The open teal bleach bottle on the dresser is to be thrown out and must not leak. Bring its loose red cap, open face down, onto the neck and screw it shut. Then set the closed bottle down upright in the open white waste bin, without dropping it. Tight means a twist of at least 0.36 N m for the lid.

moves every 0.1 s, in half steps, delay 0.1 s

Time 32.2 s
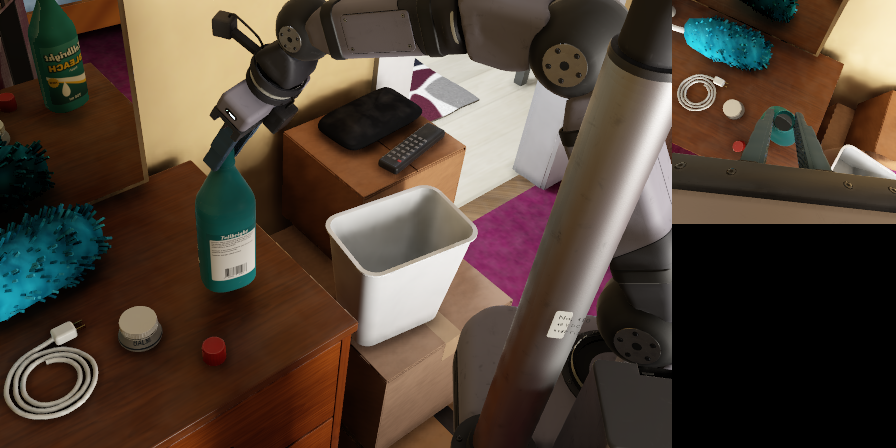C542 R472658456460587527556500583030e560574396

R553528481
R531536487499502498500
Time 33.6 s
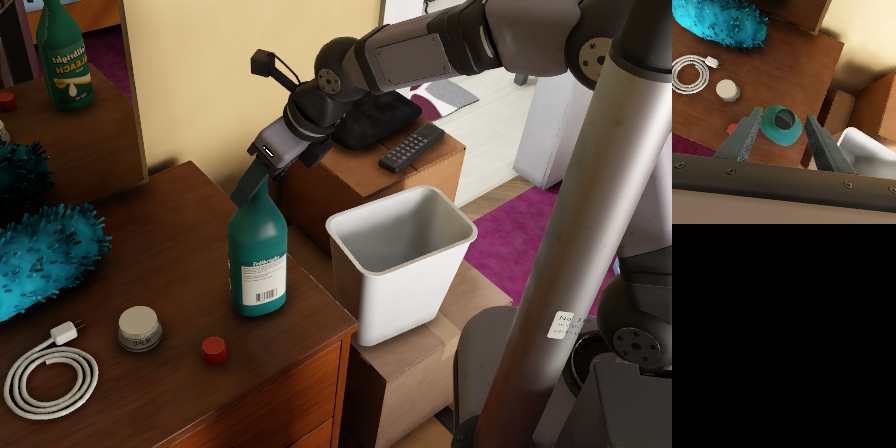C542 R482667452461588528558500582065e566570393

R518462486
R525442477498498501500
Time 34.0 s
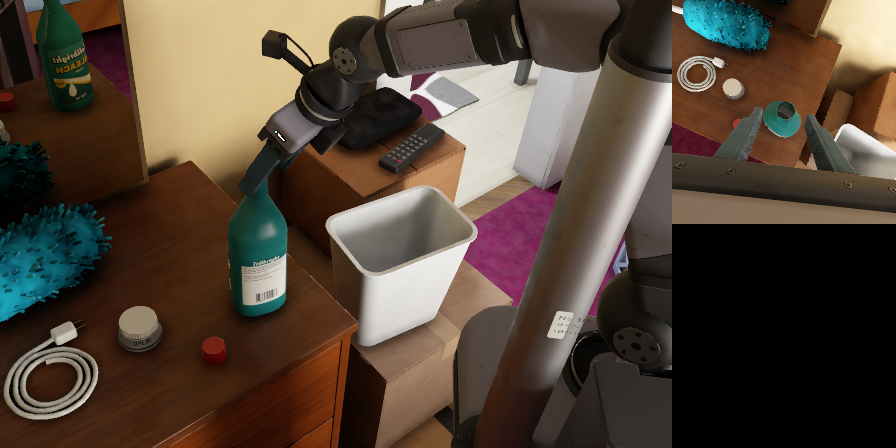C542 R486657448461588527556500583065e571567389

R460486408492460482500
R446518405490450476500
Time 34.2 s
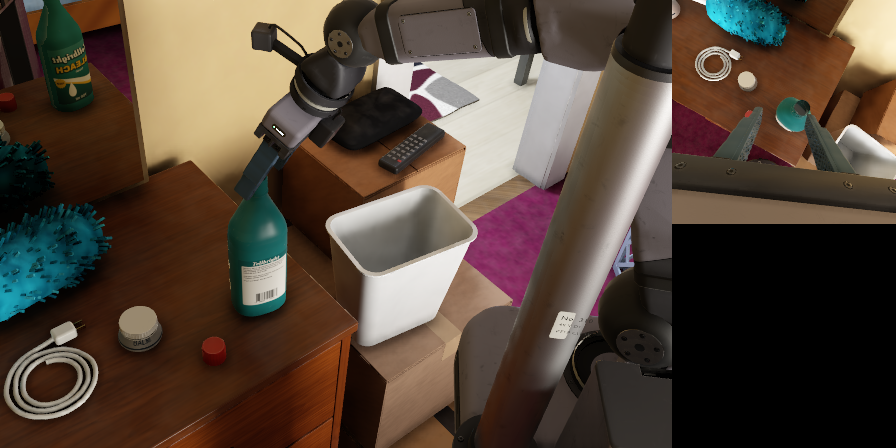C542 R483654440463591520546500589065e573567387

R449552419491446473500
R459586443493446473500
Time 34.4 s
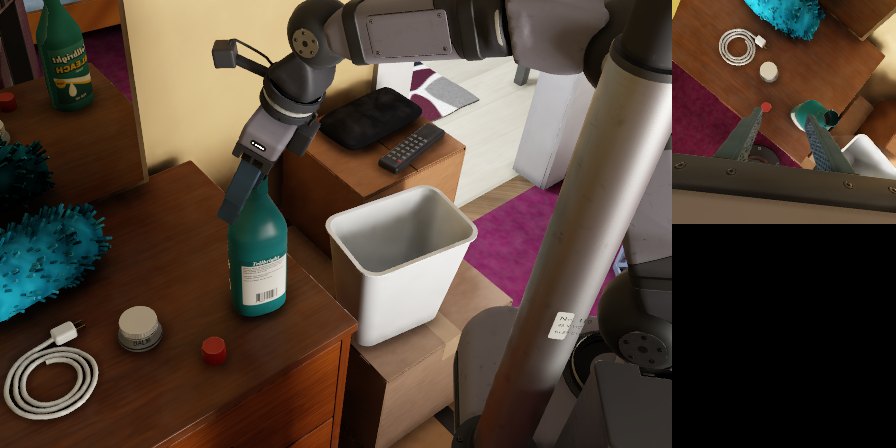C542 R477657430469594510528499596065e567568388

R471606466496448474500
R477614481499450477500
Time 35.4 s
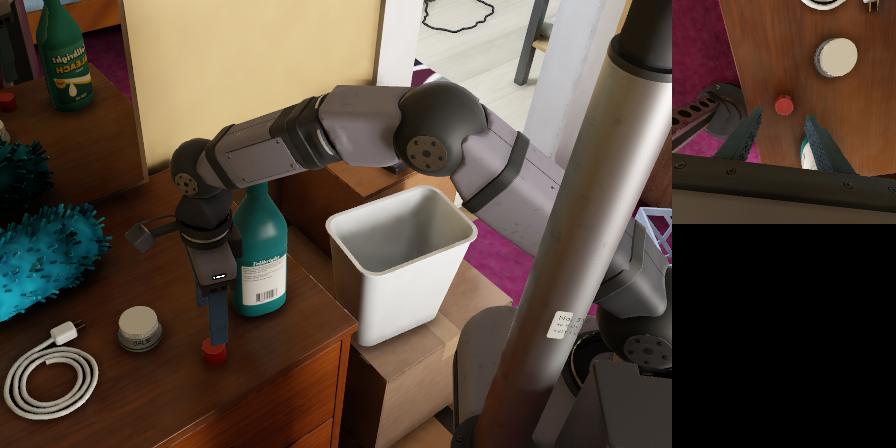C542 R469707422500600500463500593065e532599398

hold
R500500500
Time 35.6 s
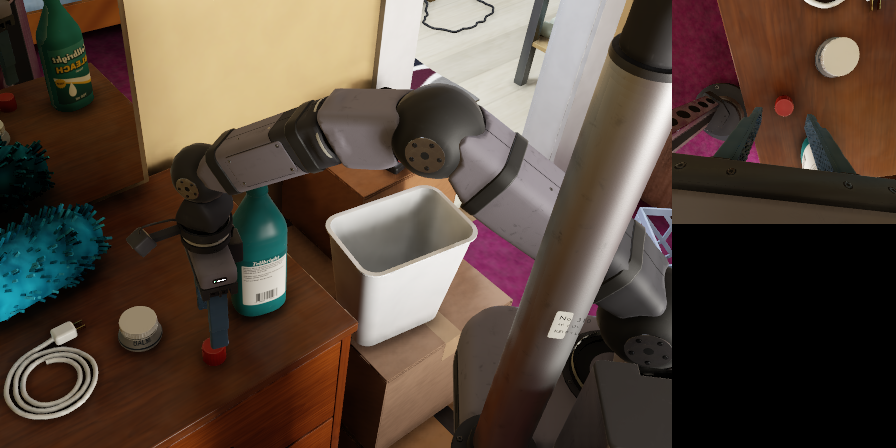C542 R469708422500600500463500593065e531600398

hold
R500506500
R500516500500498500500
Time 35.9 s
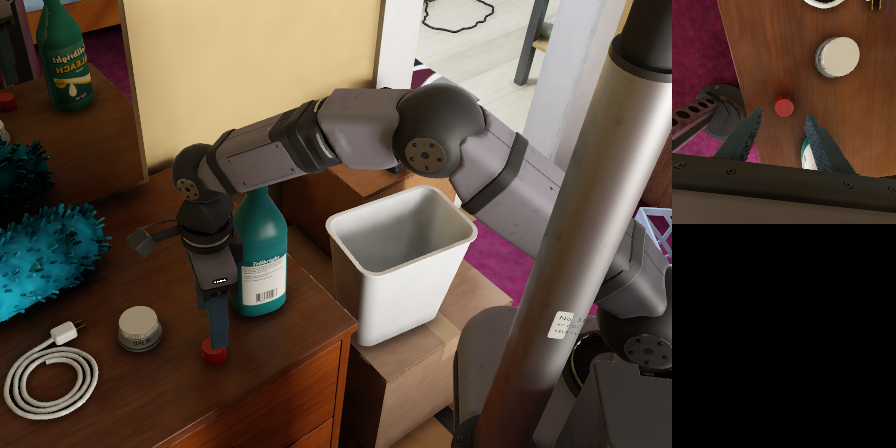C542 R469708422500600500463500593065e531599398

R500532500500498500496
R498548501500500500500
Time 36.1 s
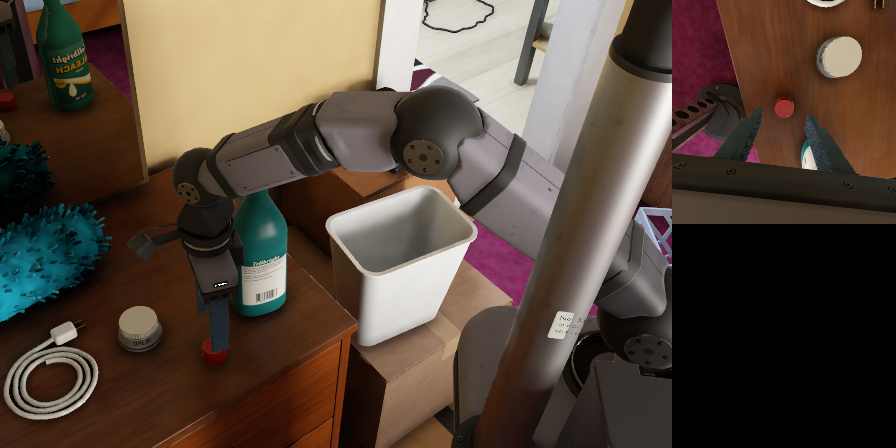C542 R469710422500600500463500593064e531600398

R498554501
R500552500
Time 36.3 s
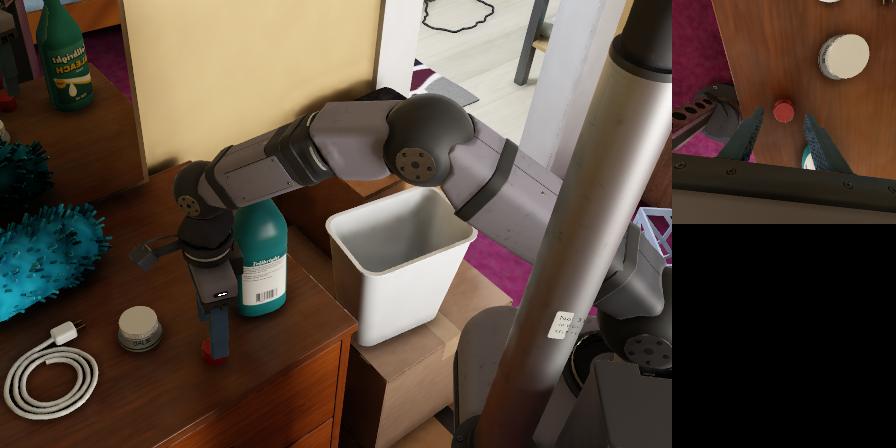C542 R469716422500600500463500593061e530603399

R500542500
R500532500
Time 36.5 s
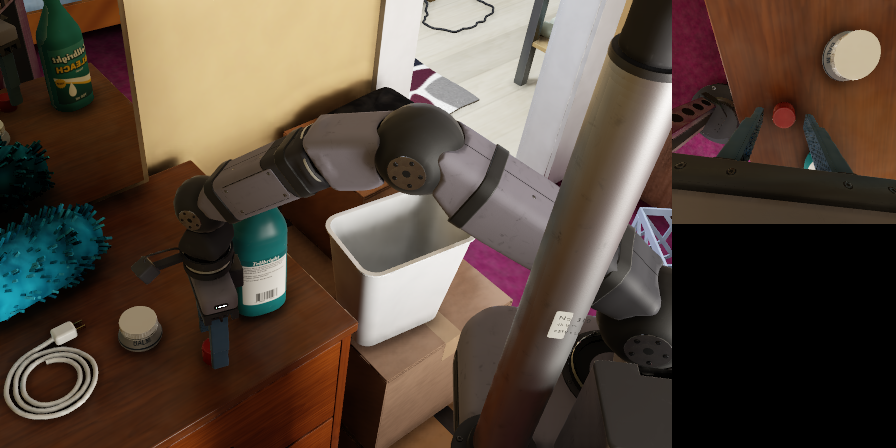C542 R469722422500600500463500593061e528606399

R500520500
hold
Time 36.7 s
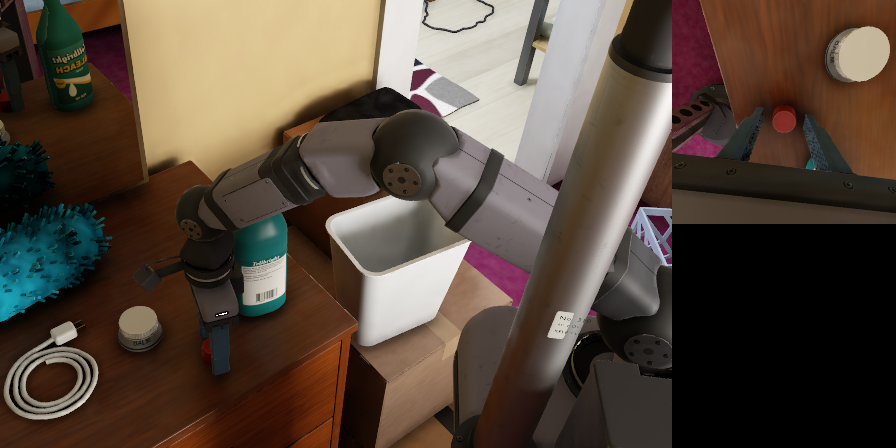C542 R469725422500600500463500593061e527608400

hold
hold
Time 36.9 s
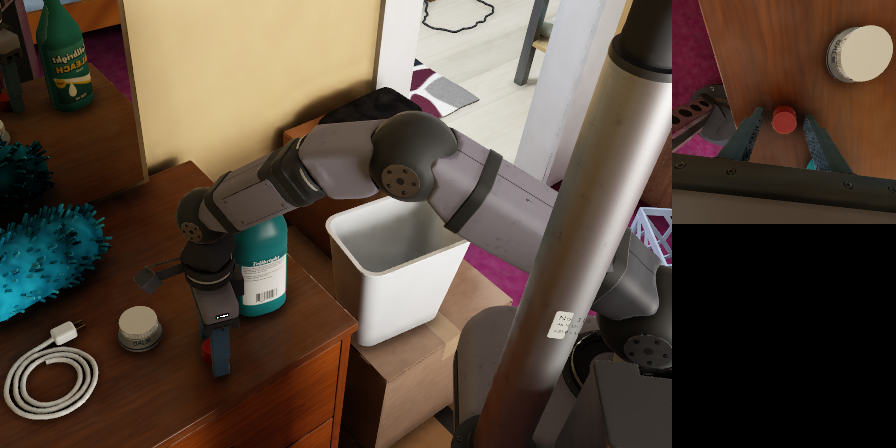C542 R469725422500600500463500593061e527609400

R500500500500500500460
R500500500500500500460
R500500500500500500460
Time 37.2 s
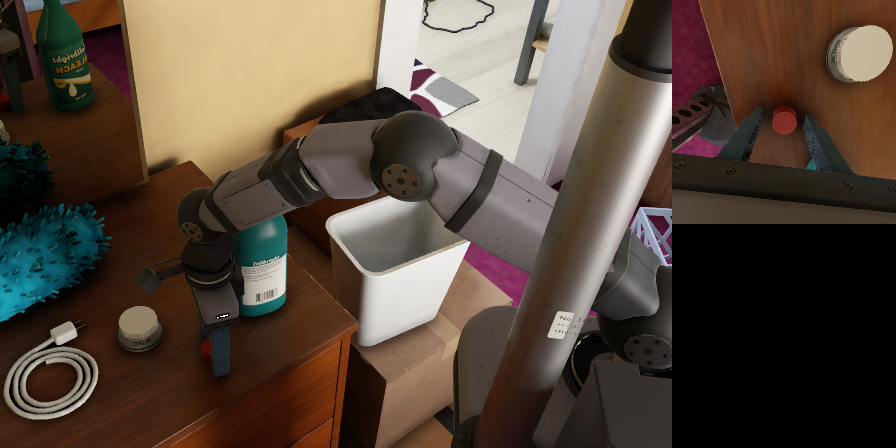C542 R469725422500600500463500593059e527609400

R500500500500500500466
hold
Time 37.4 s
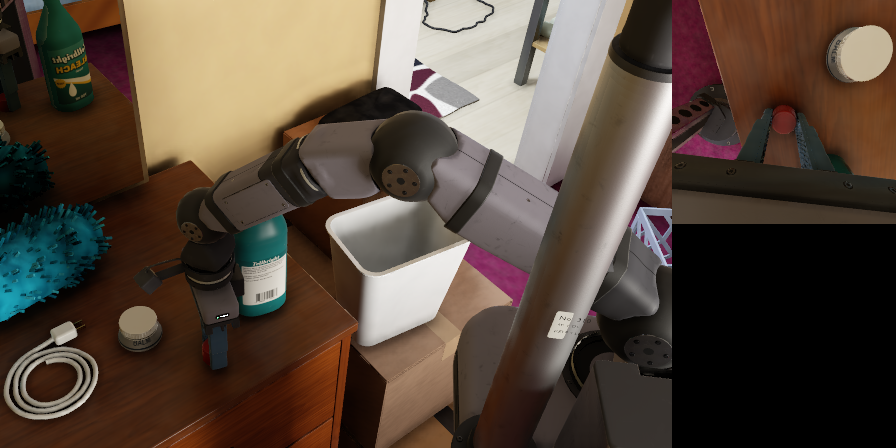C542 R469725422500600500463500593034e527609400

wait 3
R499484498
R498464496
R498438494500494500500
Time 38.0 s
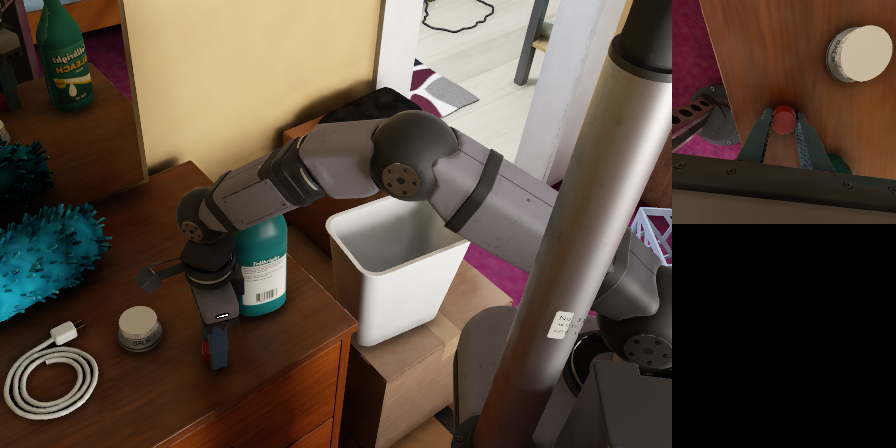C542 R469724422500600500463500593034e527608400

R500416494500488500500
R500396496499476498500
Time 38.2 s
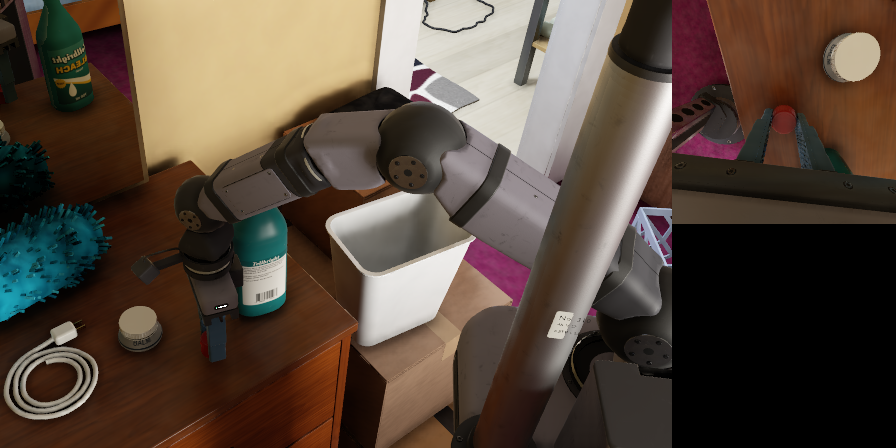C542 R469718422500600500461500592034e529604399

R502382499499460498500
R504376505499446498500
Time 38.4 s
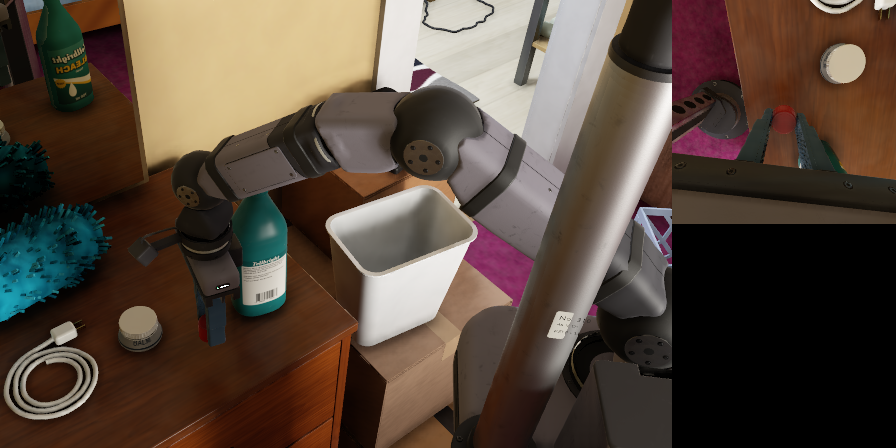C542 R469707421500600500454500589034e532599397

R508378508502434499500
R510380513502420499500
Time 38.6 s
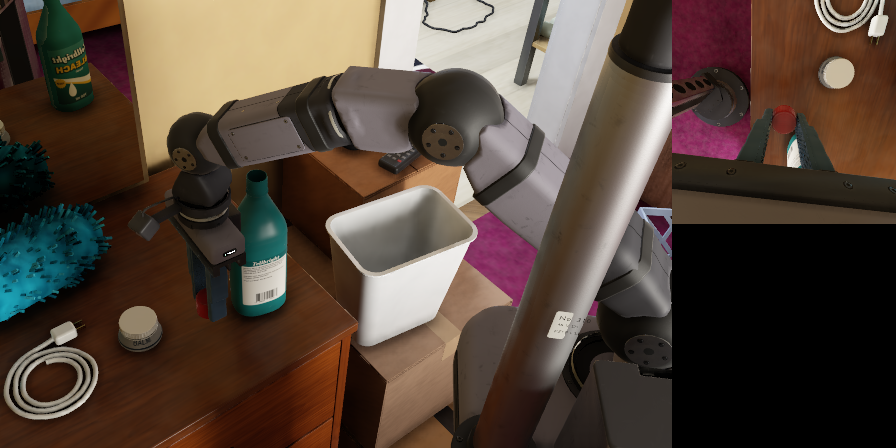C542 R469693422500600500437500578034e535593396

R512380519501412497500
R519390531499408498500
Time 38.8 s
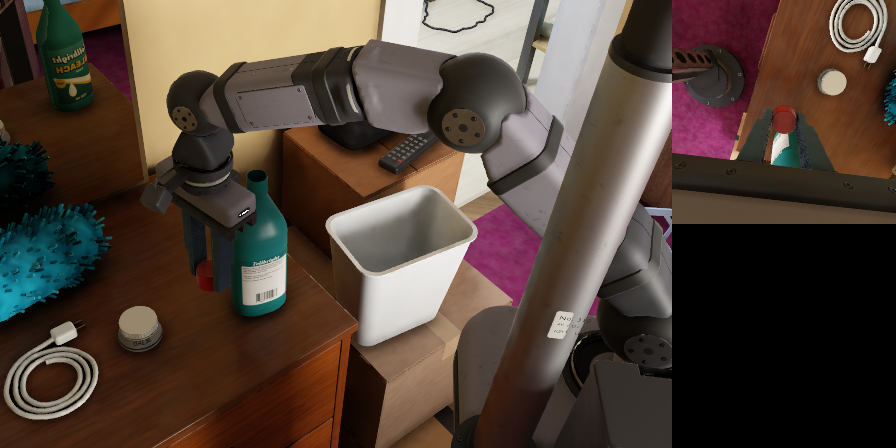C542 R470680423499600501417499556034e539588395

R527402545499404498500
R535420559499402498500
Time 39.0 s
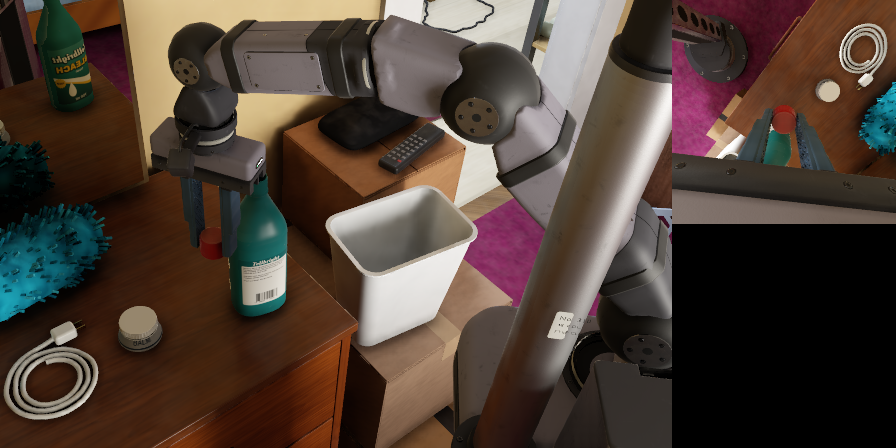C542 R472667426500600500403500525034e542586396

R540436570502404499500
R542456576502414499500
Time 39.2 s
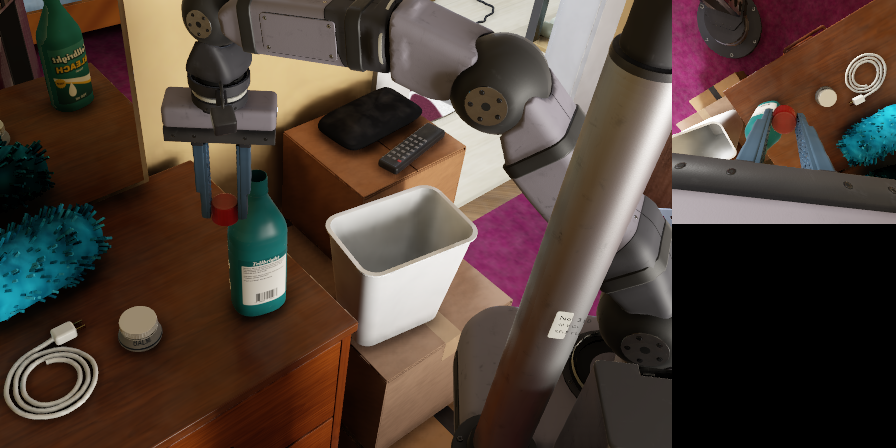C542 R476658432500600500401500488034e544585398

R542472571502428499500
R532484556500448500500
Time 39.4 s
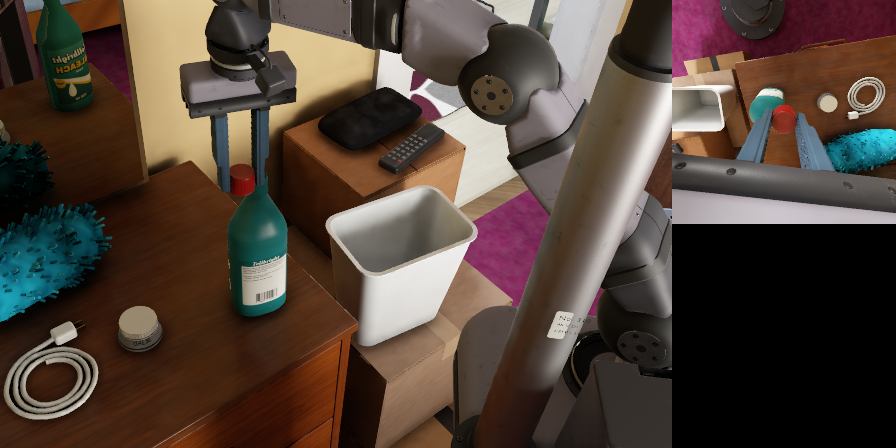C542 R480653440500600500410500456034e546584401

R520490539500464500500
R510498520501482497500
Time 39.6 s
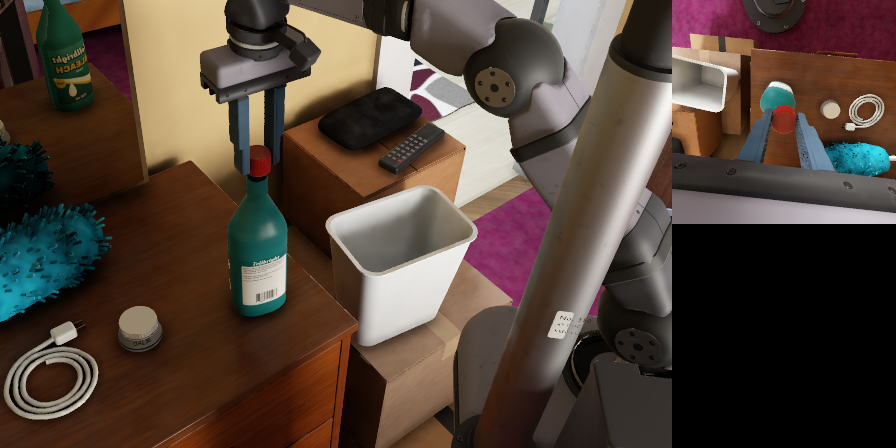C542 R484651447499600500421499439034e548584404

hold
hold
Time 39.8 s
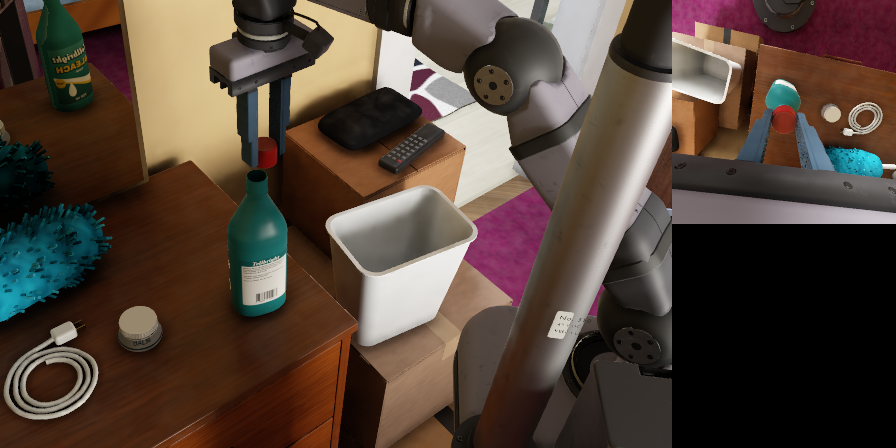C542 R486650449500600500426500433034e548585405

hold
R500500500
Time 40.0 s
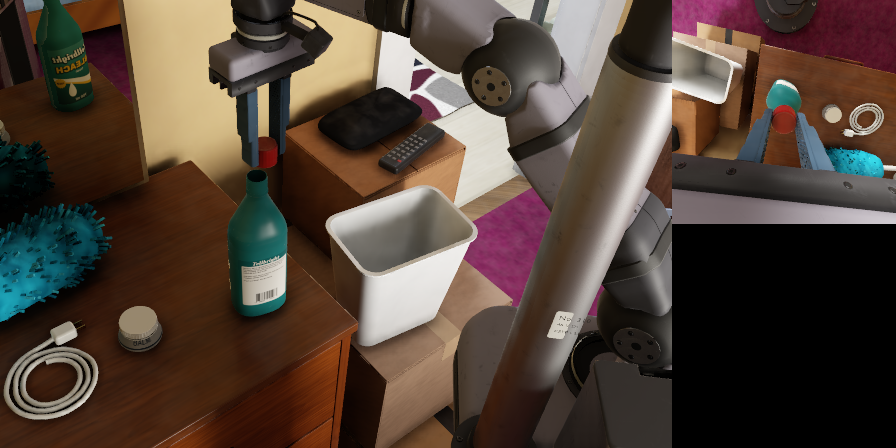C542 R486650449501600500426500433034e548585405

hold
R498502501
R495510504
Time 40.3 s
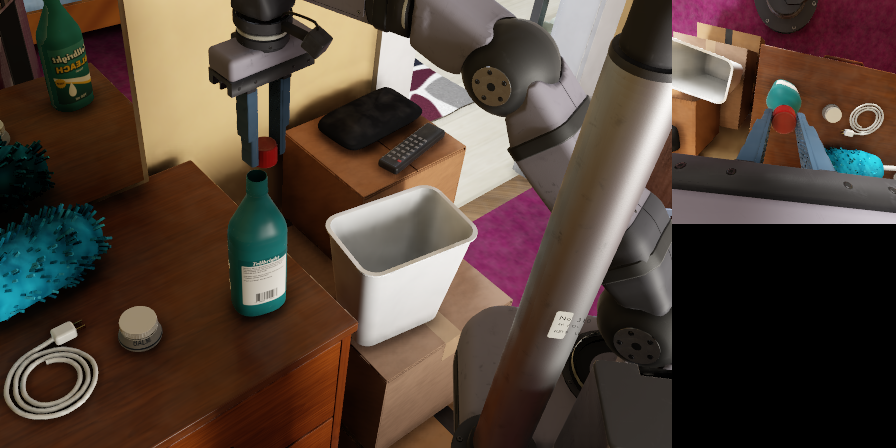C542 R486650449500600500426500433034e548585405

R491520510
R488526513
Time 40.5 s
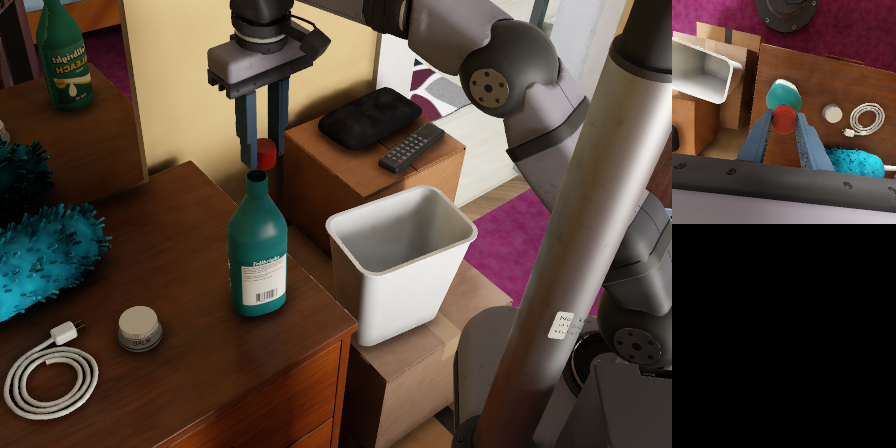C542 R485652450501600500426501433034e547586406

R487524512
R492522508501498502500
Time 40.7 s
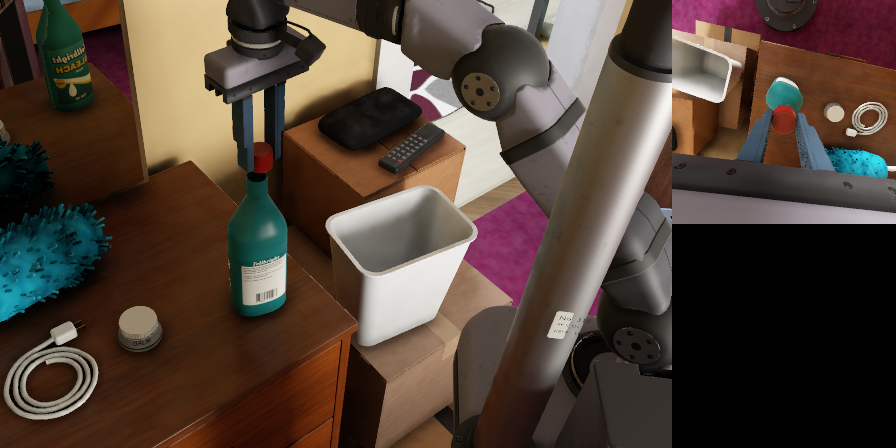C542 R484655451501600500426500433034e546588407

R497520503
R500518500
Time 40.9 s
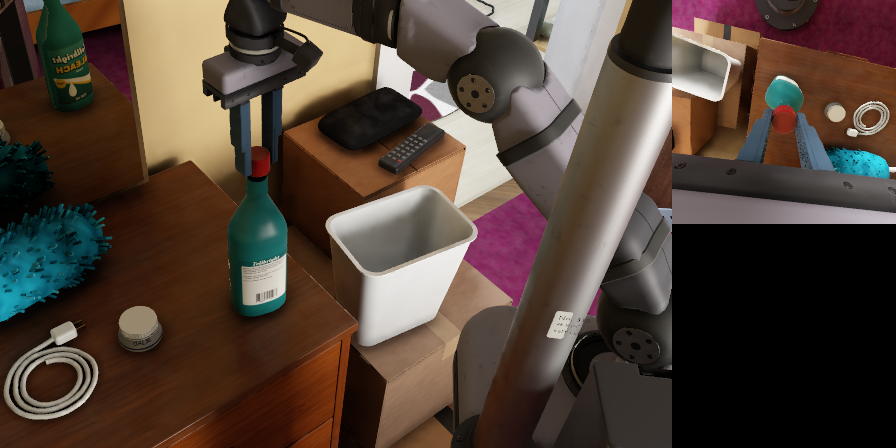C542 R483657452500600500427500432034e545589407

R500516500
R500514500
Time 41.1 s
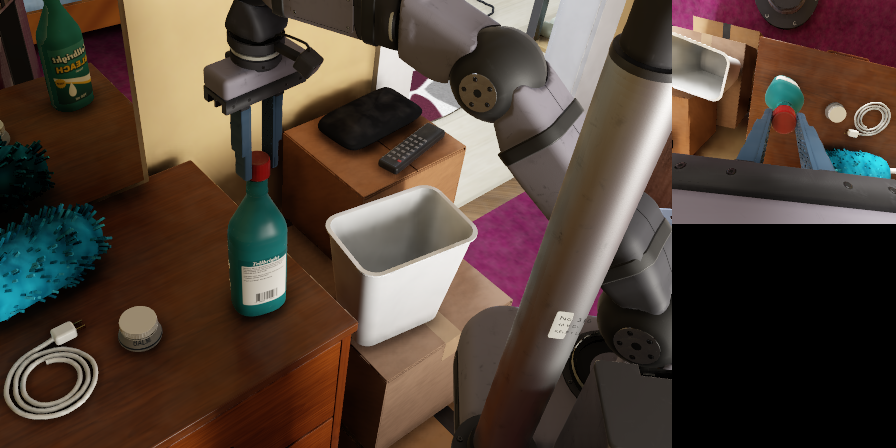C542 R483659452500600500427500432034e545589407

R500510500
R500506500
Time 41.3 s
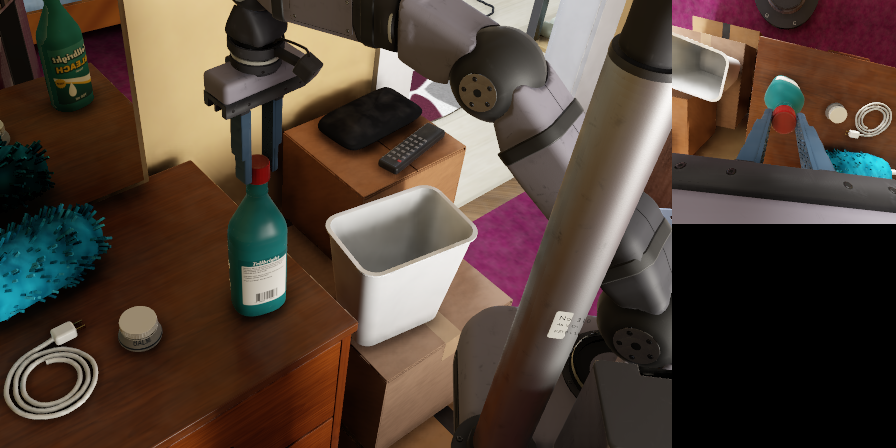C542 R483660452500600500427500432034e546588407

hold
hold
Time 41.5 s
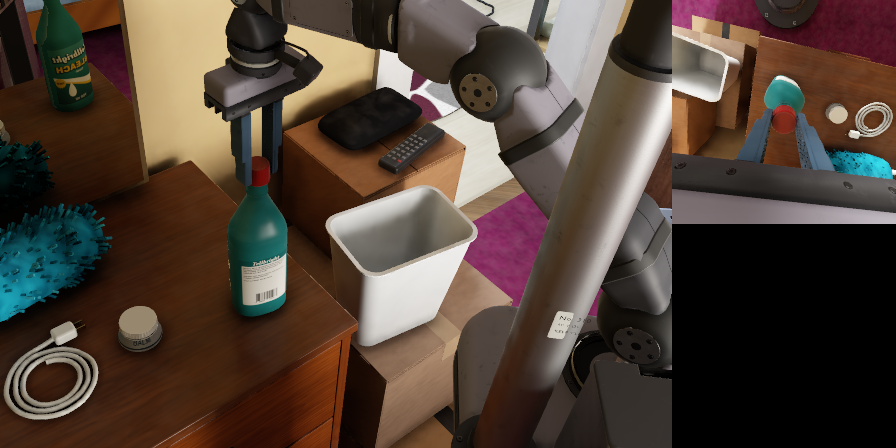C542 R483661452500600500427500432034e546588407

R500512500
R500522500
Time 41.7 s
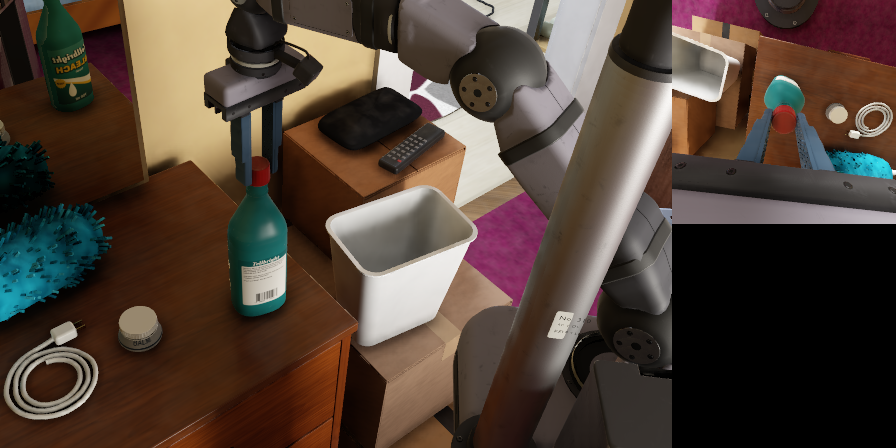C542 R483661452500600500427500432034e546588407

R500524500
R500518500500504500500
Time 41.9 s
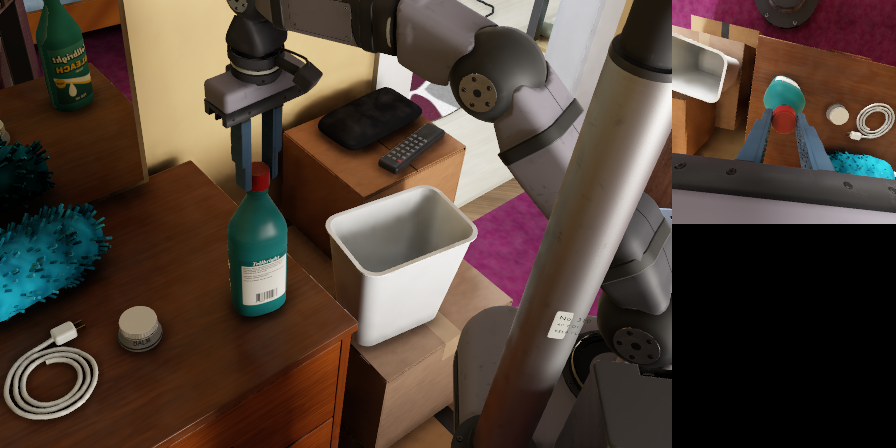C542 R483664452500600500427500432034e545588407

R500510500500522500500
R500506500500546500500
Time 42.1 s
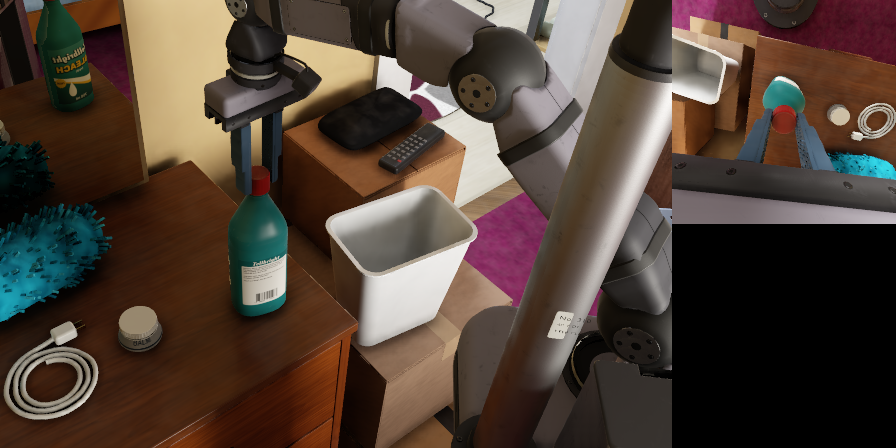C542 R483665452500600500424500434034e545589407

R500508500500576500500
R500508500500600500500
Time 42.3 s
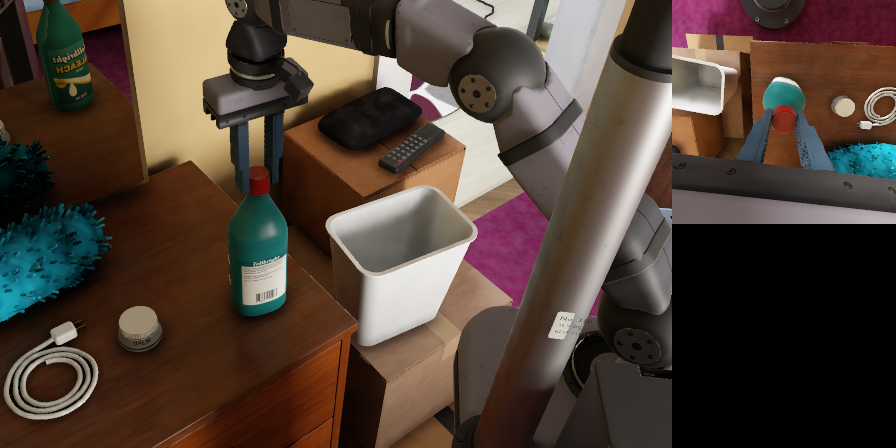C542 R483665452500600500412500452034e545589408

R500508500498610501500
R500508500498610501500
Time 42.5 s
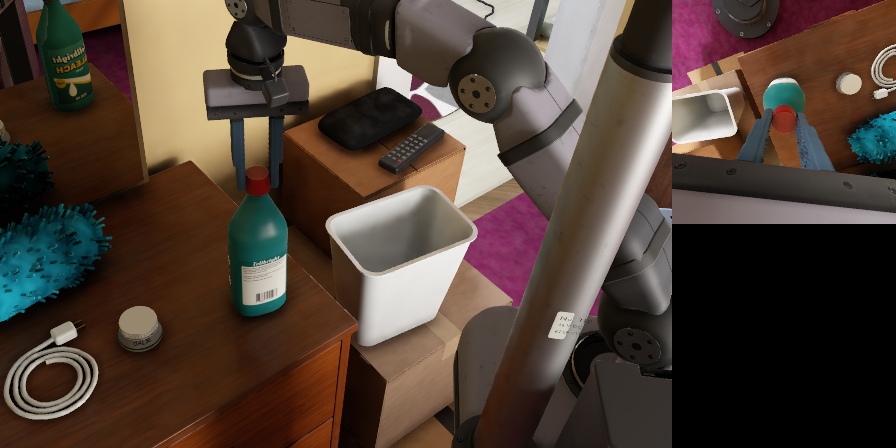C542 R483665452500600500401500489034e545589408

R500508500500612500500
R500508500500612500500
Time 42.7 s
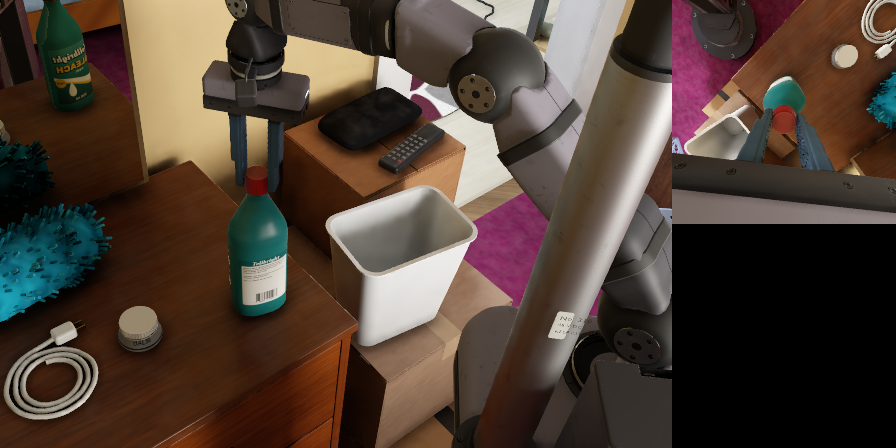C542 R483665452500600500405500530034e545589408

R500510500499612503500
R500512500501612502500
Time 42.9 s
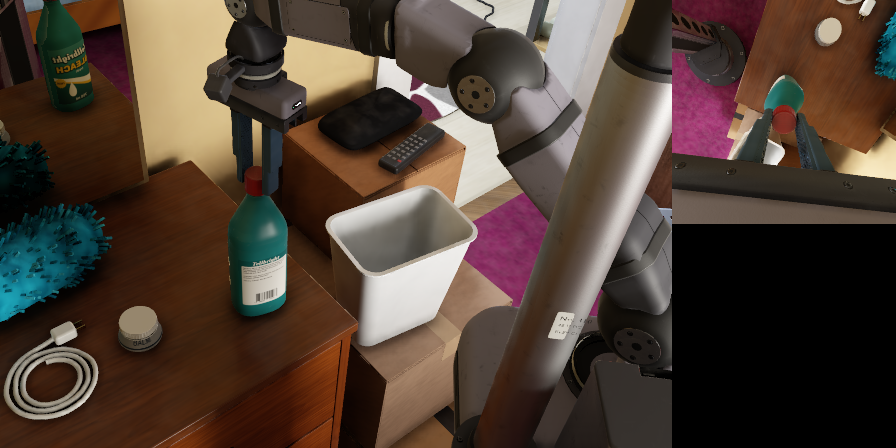C542 R483665452500600500425500566034e545589408

R497514499500612500500
R498518501500610500500
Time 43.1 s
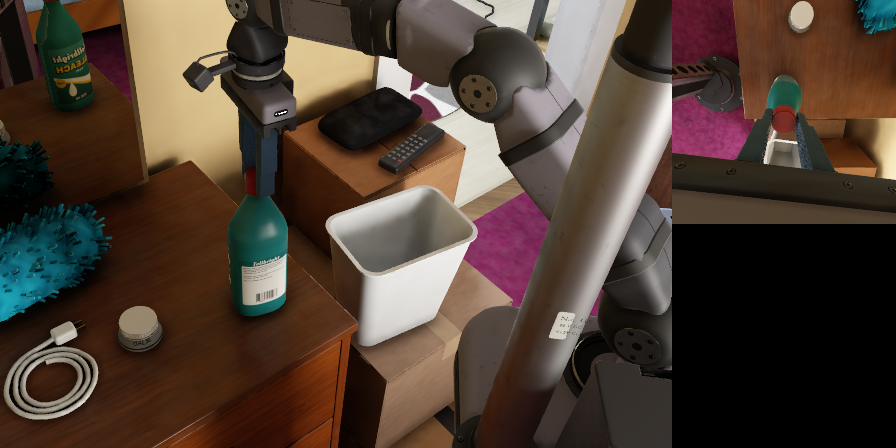C542 R483665452500600500458500591034e545589407

R498520501501612502500
R498524501501612502500
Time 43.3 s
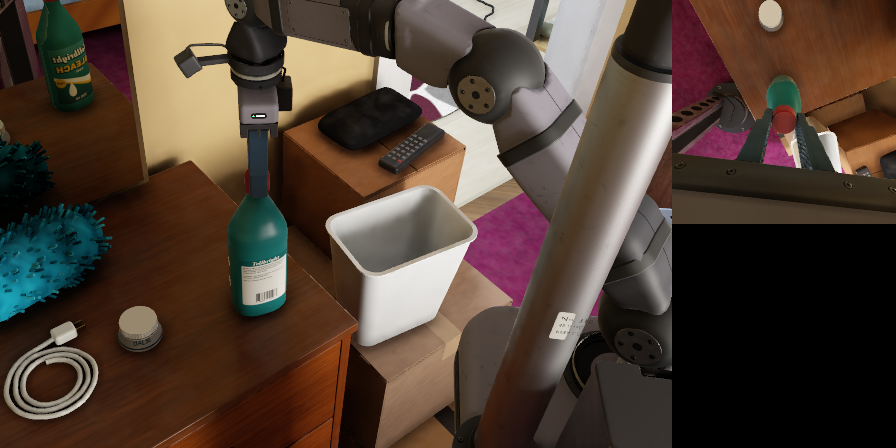C542 R483665452500600500508500600034e545589408

R498526501500612500500
R498528501498612501500
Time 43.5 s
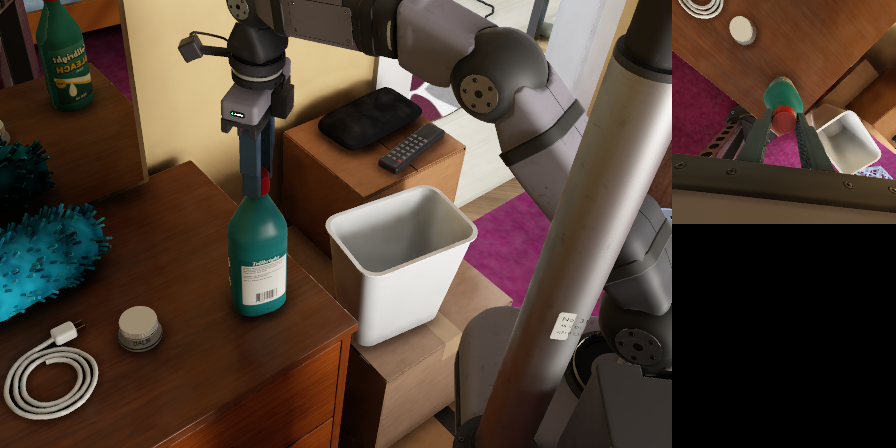C542 R483665452500600500538500592034e545589408

R498532501498612501500
R498534501497612499500
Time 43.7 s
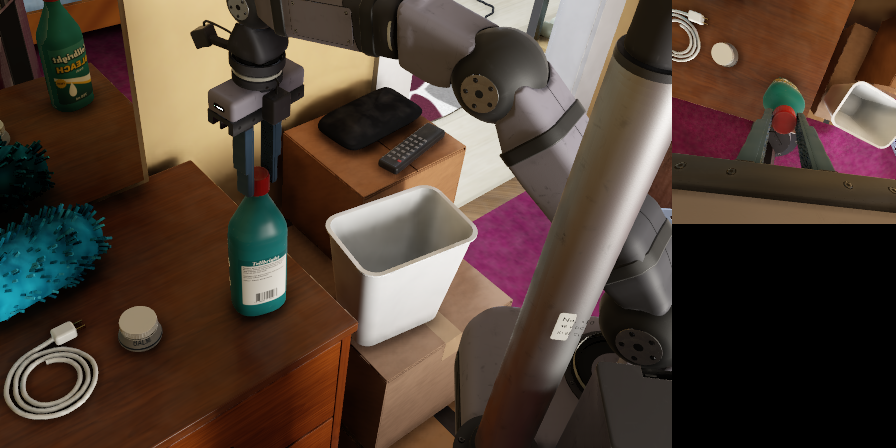C542 R483665452499600501572500569034e545589407

R498538501497612499500
R498540501497610499500
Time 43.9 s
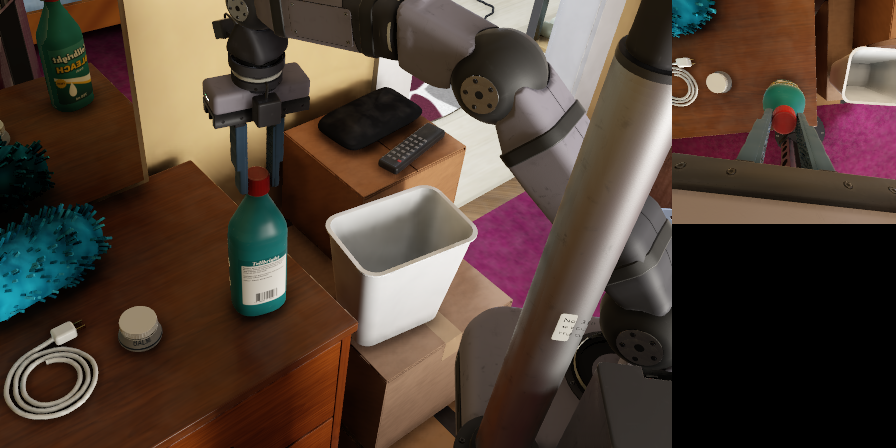C542 R483666452500600501594500533034e545589407

R498540501496612502500
R498540501496610502500
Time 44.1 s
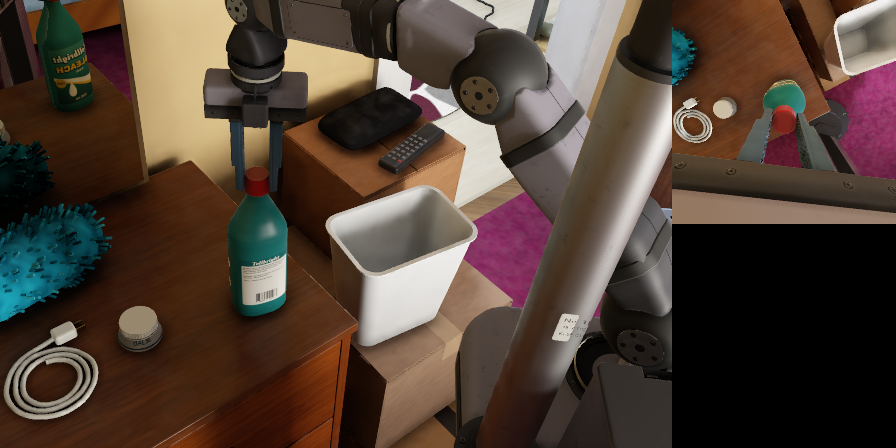C542 R483666452500600501600500493034e545589407

R498540501496600500500
R498540501496584500500
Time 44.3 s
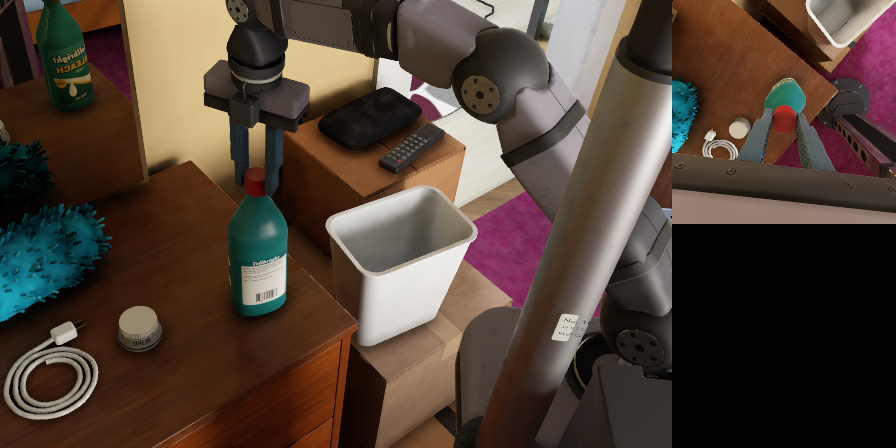C542 R483666452499600501589501455035e545589407

R500540500496568500500
R500540500497554499500
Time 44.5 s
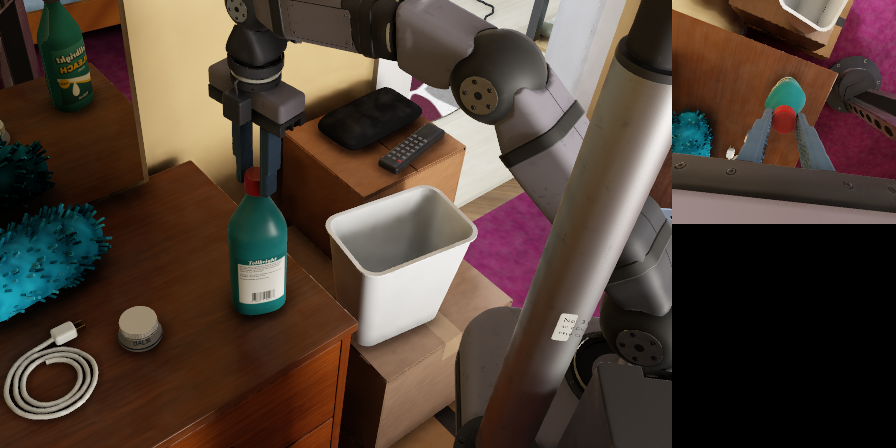C542 R483666452499600501573501432035e545589407

R499540498497540499500
R497540499497526499500
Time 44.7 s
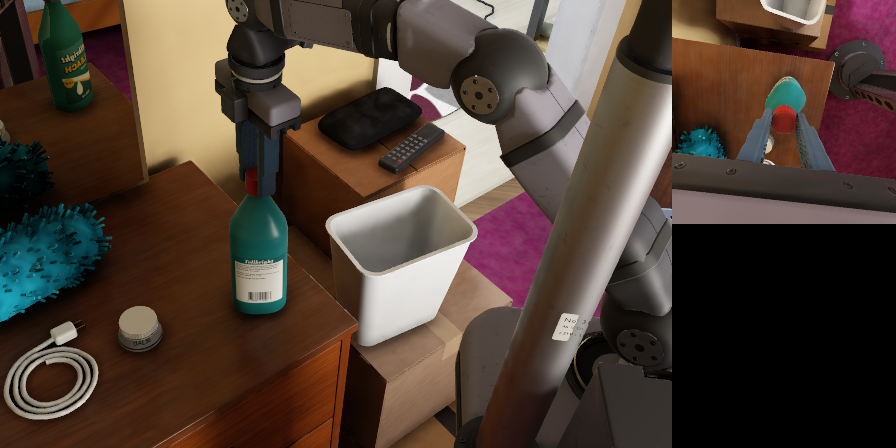C542 R483666452499600501560502420035e545589407

R498540501497514499500
hold
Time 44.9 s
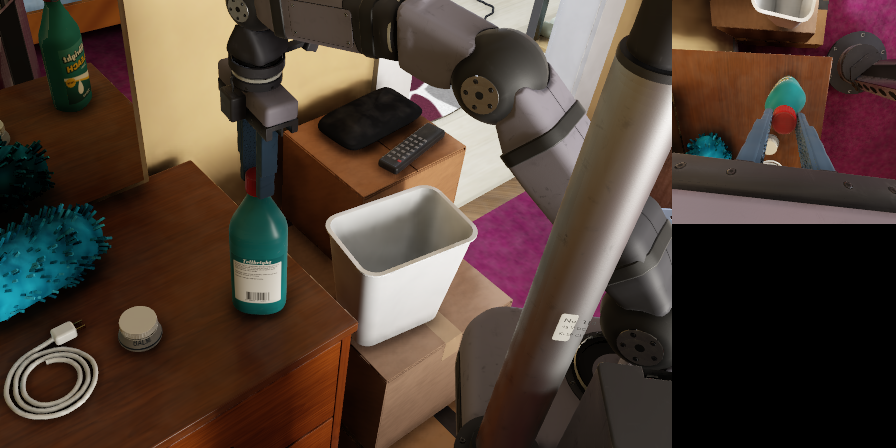C542 R483666452499600501554501416034e545589407

R498540501497504499500
hold
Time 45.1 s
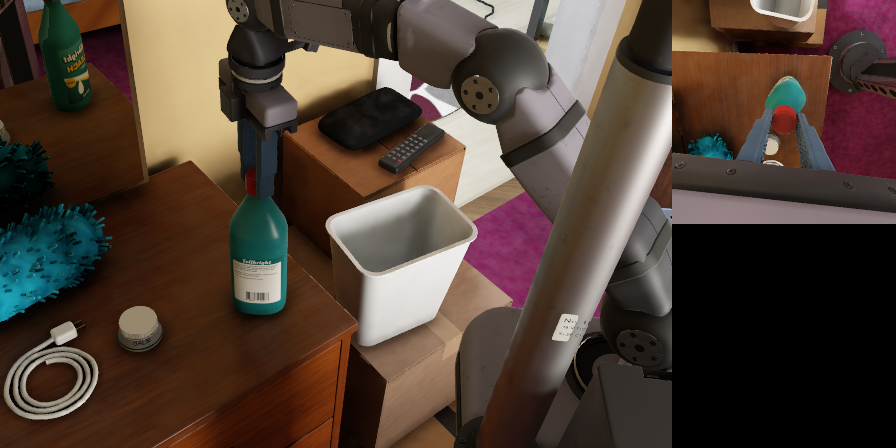C542 R483666452499600501554501416034e545589407

R498536501
R498526501
